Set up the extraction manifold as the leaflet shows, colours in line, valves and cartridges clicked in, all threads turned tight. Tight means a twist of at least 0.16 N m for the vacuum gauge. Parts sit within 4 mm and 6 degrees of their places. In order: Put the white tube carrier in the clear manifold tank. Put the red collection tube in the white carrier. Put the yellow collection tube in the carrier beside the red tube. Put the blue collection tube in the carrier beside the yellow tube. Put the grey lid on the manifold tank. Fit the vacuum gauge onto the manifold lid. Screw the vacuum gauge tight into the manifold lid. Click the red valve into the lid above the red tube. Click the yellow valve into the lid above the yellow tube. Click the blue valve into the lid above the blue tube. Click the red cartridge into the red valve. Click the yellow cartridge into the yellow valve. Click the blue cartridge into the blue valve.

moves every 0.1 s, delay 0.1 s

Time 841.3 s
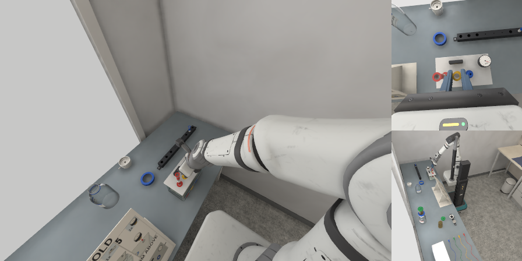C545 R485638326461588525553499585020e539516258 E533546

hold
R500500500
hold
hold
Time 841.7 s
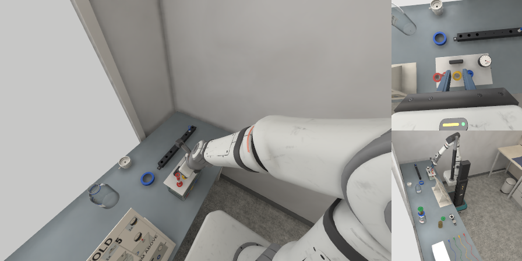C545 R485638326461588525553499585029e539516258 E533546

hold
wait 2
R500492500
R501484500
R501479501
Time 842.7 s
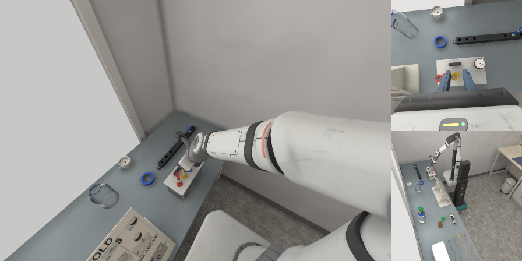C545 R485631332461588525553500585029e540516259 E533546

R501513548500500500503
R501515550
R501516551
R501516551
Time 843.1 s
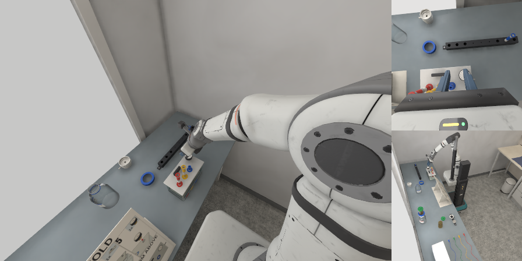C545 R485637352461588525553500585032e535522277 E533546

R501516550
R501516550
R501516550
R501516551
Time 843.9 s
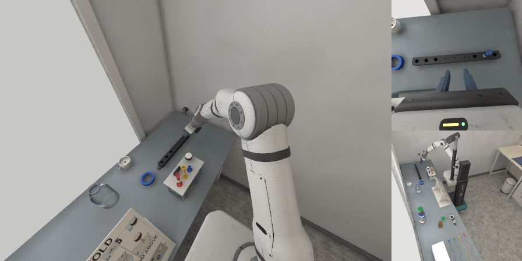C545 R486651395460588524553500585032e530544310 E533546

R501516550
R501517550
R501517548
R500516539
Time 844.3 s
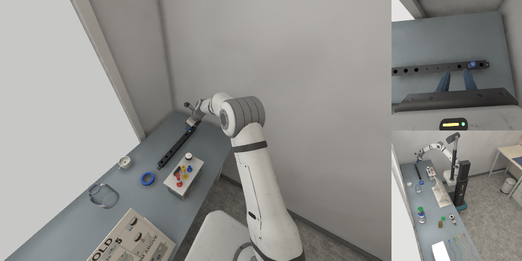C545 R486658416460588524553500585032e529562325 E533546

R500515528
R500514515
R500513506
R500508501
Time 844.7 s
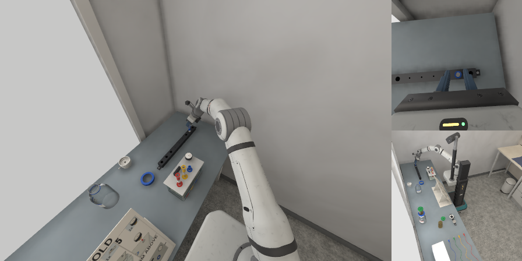C545 R486665427460588525553500585032e529573330 E533546

hold
hold
hold
hold
R500508500
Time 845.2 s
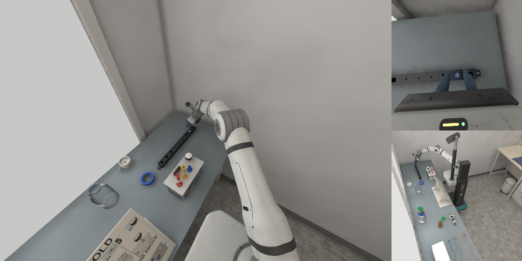C545 R486666427460588525553500585032e529573330 E533546

R500515500
R500518499
R500513500
R500508499
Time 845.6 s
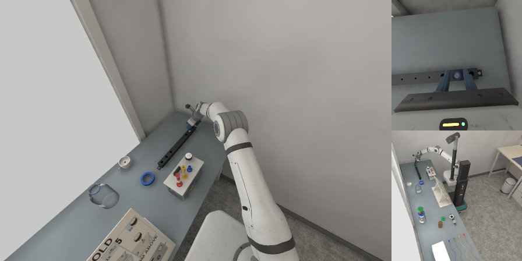C545 R487672427460588525553500585032e528576332 E533546

hold
R500500500
hold
R500500500500500500469
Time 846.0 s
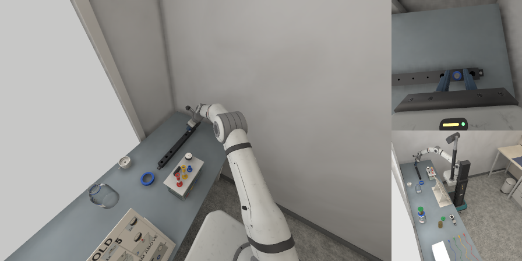C545 R486673427460588525553500585032e528577332 E533546

hold
hold
hold
hold
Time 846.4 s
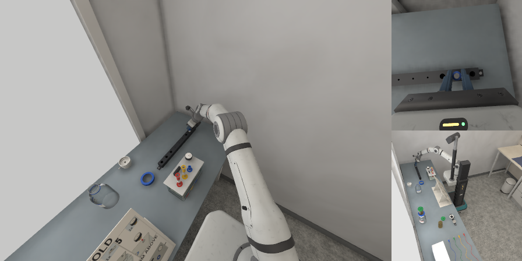C545 R487674427460588525553500585020e528577332 E533546

hold
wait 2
R500491500
R500482499
R500474497
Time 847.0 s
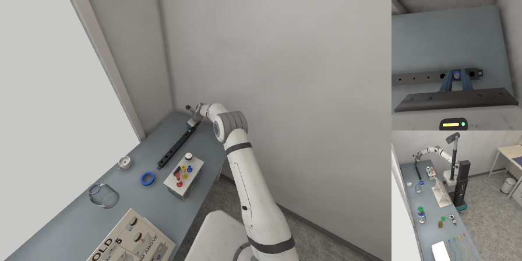C545 R487670427460588525553500585020e529575331 E533546

R500472493
R501474480
R502476466
R502477456
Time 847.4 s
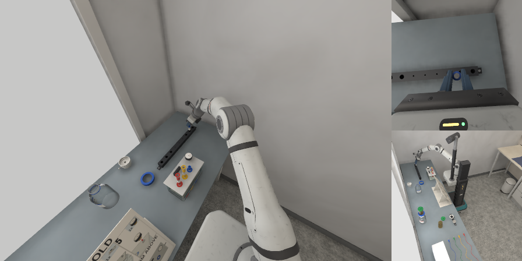C545 R487659419460588526553500585020e529561324 E533546

R502477451
R502478449
R502478449
R502478449
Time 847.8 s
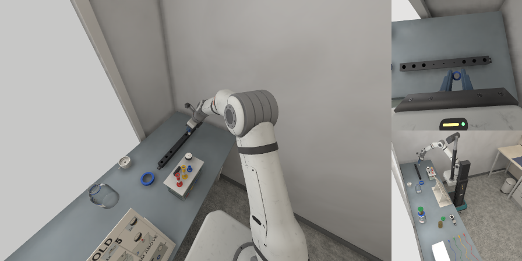C545 R488649398460588526553499584020e531543309 E533546

R502479449
R502479449
R502479449
R502479450
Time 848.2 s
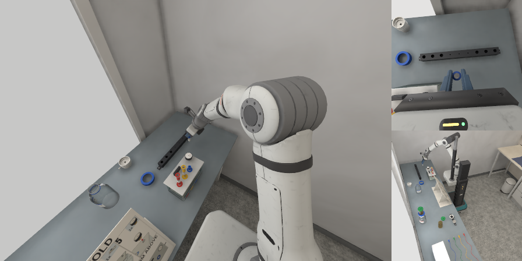C545 R489640376460588526554499584020e534529292 E533546

R502480449
R502483448
R503486448
R502490448
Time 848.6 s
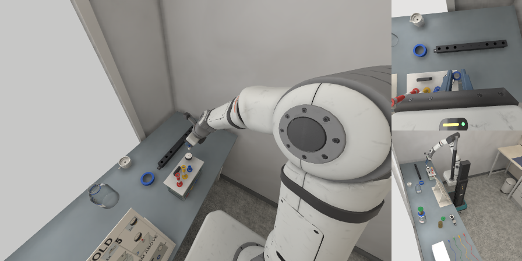C545 R490633354460588526554499584020e538520273 E533546

R502493450
R502498459
R502503471
R500509485
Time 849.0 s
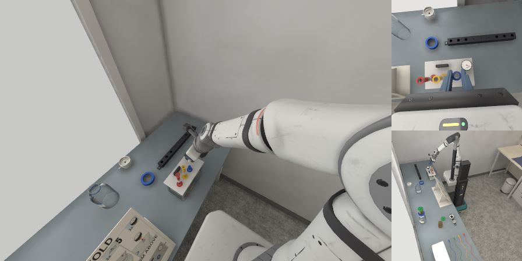C545 R491631337460588526553499584020e542516259 E533546

R500512495
R500508500
R500503501
hold
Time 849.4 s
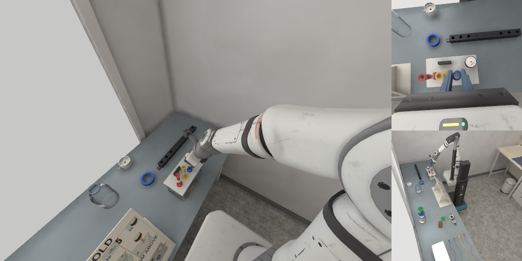C545 R491635335461588525553500585020e541516261 E533546

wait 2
R499501500
R498502501
R498504501
R499506501
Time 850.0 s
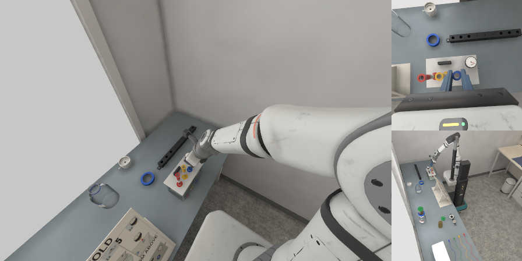C545 R490635336461588525553500585020e540516262 E533546

R500509500
R500511499
R500514499
R499515500
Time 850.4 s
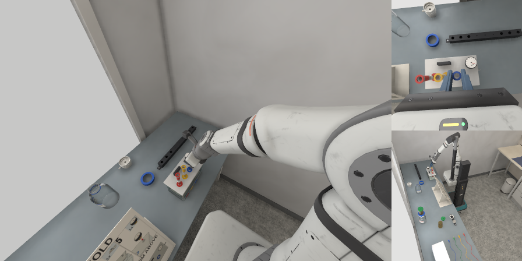C545 R490638336460588526553499585020e539517264 E533546

R499512501
hold
R500508499
R500505499
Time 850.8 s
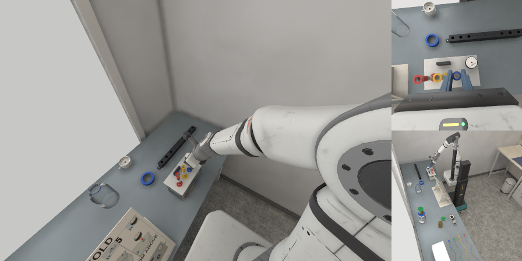C545 R490638336460588526553499585020e539517264 E533546

R500501499
R500498499
R500497500
R500496500
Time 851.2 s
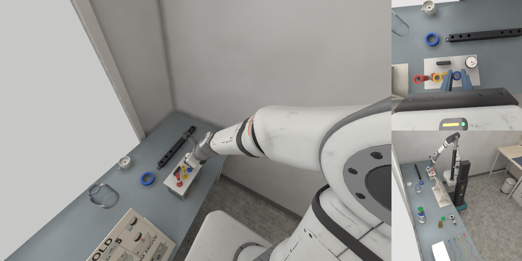C545 R490638335461588525553499585020e540517263 E533546

hold
hold
R500499499
hold
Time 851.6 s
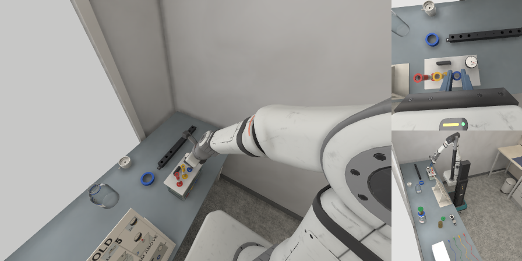C545 R490638336461588525553500585020e540517263 E533546

hold
R500500499
R500501499500500501510
R500501500500500501508
hold
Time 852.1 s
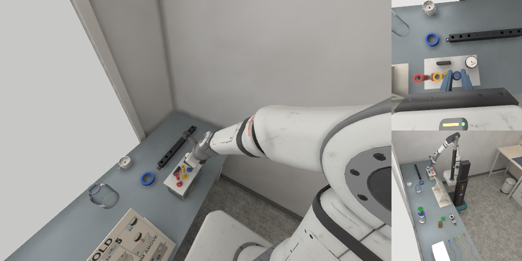C545 R490638335460588526553499585027e540517263 E533546

R500500500499500500500
hold
hold
hold
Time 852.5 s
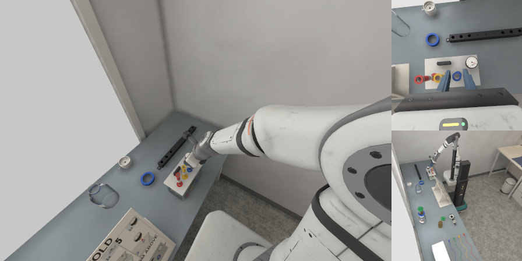C545 R490638336460588525553500585028e540517264 E533546

hold
hold
R500492500
R501483499
R502477497
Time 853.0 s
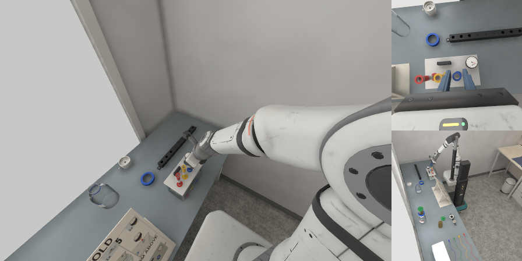C545 R490636335460588525553500585028e541516261 E533546

R504476493
R508479483
R513482473500500500540
R516484466500500500540
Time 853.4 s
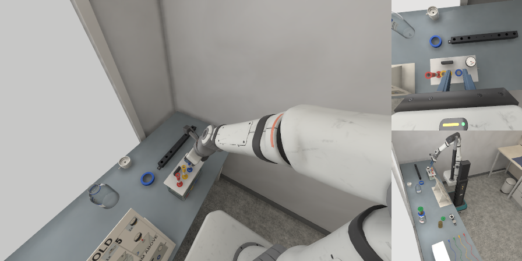C545 R493626330460588525553500585028e547514248 E533546

R516486466500500500540
R513490474500500499540
R508494483500500499540
R503498492499500500540
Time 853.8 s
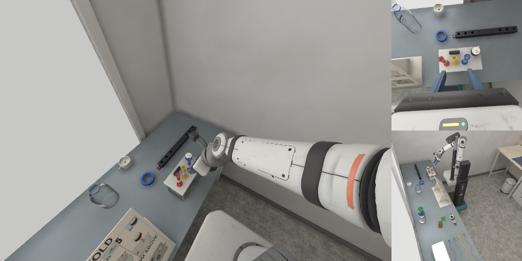C545 R499621318460588526553499585061e553514234 E533546

R501499498499500500540
R500500500500500500536
R500500500
hold
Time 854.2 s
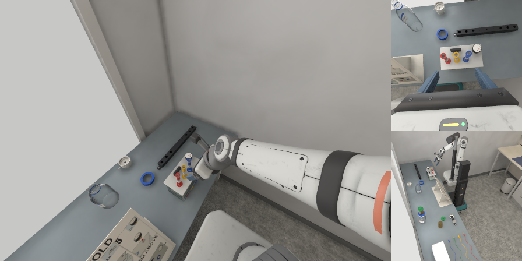C545 R499621317460588525553500585097e554514233 E533546

hold
hold
hold
hold
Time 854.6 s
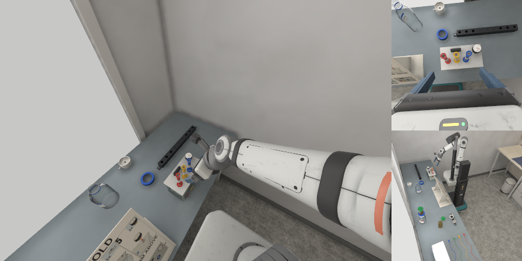C545 R499621317460588525553500585110e554514233 E533546

hold
hold
hold
hold
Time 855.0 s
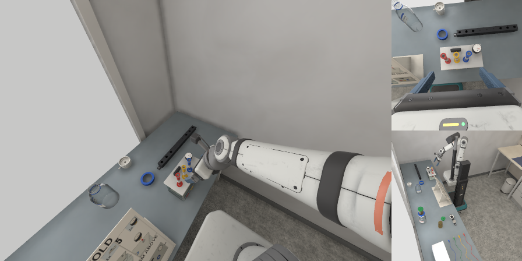C545 R499621317460588525553500585110e554514233 E533546

hold
hold
hold
hold
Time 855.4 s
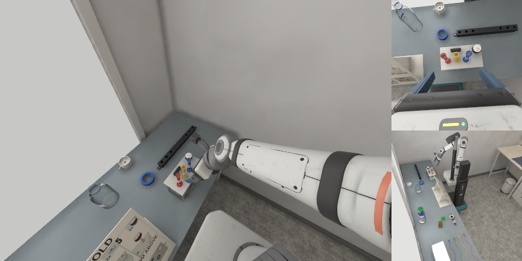C545 R499621317460588525553500585110e554514233 E533546

done
